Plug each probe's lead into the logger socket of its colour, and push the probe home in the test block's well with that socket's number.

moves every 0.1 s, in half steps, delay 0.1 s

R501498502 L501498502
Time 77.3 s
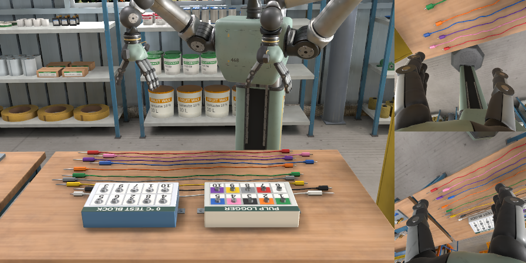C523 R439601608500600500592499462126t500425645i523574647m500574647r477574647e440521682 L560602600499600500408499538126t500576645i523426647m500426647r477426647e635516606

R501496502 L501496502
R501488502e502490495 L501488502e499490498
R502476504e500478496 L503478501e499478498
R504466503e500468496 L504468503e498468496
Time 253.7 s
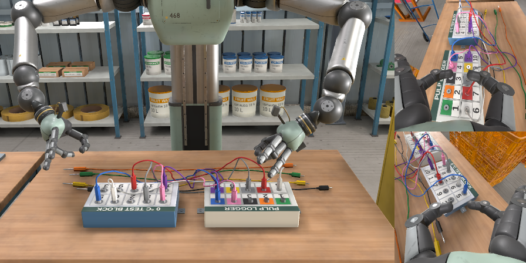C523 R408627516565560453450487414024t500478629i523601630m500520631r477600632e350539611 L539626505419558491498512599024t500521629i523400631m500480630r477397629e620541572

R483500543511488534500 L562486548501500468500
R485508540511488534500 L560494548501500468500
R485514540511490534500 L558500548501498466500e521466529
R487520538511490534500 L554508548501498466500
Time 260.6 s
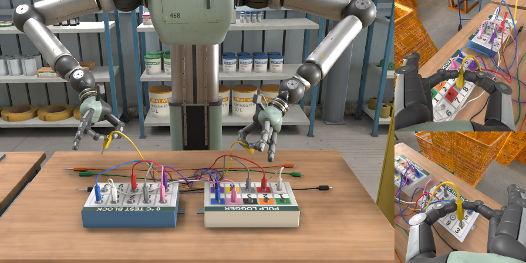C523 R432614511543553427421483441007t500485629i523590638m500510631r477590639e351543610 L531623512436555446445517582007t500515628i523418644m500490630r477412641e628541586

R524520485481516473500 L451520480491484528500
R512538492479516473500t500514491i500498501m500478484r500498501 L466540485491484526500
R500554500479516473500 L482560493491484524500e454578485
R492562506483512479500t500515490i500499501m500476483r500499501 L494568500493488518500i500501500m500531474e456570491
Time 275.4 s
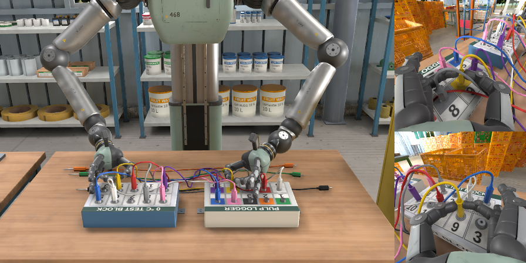C523 R435646512539521410409498460006t500486630i523577645m500510633r477578645e369576607 L521648508429521433434511574007t500514631i523422645m500490632r477415643e609571580

R500518506i500501500 L510520506t500474479m500536465r500498499
R500510506t500518486i500506498m500471475r500506497 L506510504t500481485i500494497m500528476r500490493
R500504504t500504496i500514493m500491491r500516491 L504504504t500494494i500483491m500508491r500486490
R500502504t500494498i500520487m500507497r500517490 L504500504t500506499i500482489m500492498
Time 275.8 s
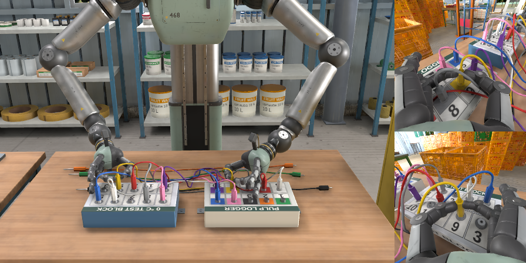C523 R435646512539523411409498459006t500486630i523581643m500511633r477581644e368576608 L521648508429523433434511574007t500514630i523419643m500489632r477414642e610571581

R500500504t500492499i500516489m500510498r500513491 L506498504t500509500i500485490m500490499
R500496504t500491500i500511492m500511499r500511491 L508496504t500510501i500494495m500490501r500491493
Rt500495500i500506496m500506500r500508494 Lt500508500i500495496m500494501r500492493
Rt500498500i500504497m500501500r500505497 Lt500506499i500495496m500499500r500492493
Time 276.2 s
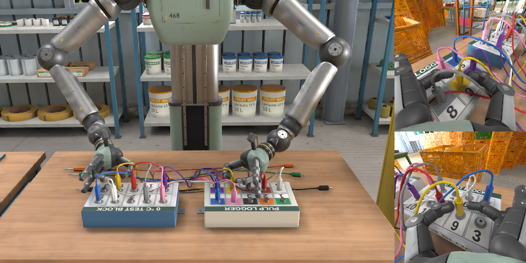C523 R435647512539524411409498459023t500479629i523600631m500520630r477599632e367575608 L520648508429524434434510574024t500521629i523402633m500479630r477405635e610570581

Rr500502498 Li500496496m500501500r500493493
Lt500502500r500491492
Rr500502498 Li500497497r500490491
Rr500502498 Lt500499501r500490490
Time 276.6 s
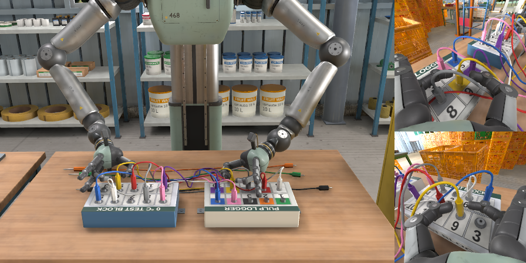C523 R435646512539524411409498459024t500478629i523603629m500520630r477599632e367575608 L520648509429523434434510575028t500525628i523401632m500480630r477402634e610570581

Rt500501500 Li500496496r500491491
L512498500500498498500t500498501i500497497m500501501r500494494
L512492498508498500500t500495500m500503500r500497497
Rr500503498 L510486496514498502500t500494498i500498498m500508497r500499499
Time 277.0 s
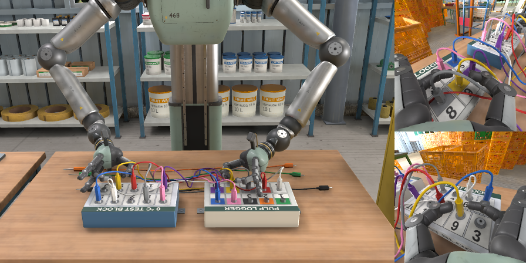C523 R435646512539524411409498459024t500478629i523603629m500520630r477598633e367575608 L520647509429524434434510575026t500524629i523401632m500480631r477400631e610570581

L510484494516498501500t500488494i500501500m500518490r500501501
Rr500504496 L508486496512498500500t500484491i500504503m500524484r500503502
L508490496506498498500t500488494i500505504m500516491r500504503
Rr500502498 Lt500506505i500491492m500486509r500491492
